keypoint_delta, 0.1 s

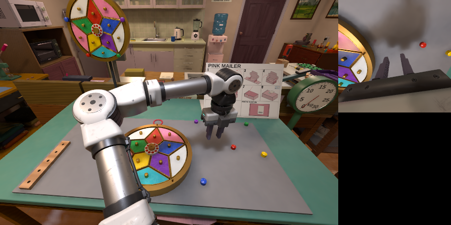R 174 384 394, 0 100 0, 98 0 18, 31. Base. Head 4 35. Camera 1342, 0 57 82, 100 0 0

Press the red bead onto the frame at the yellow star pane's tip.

R555504507501500496500500504
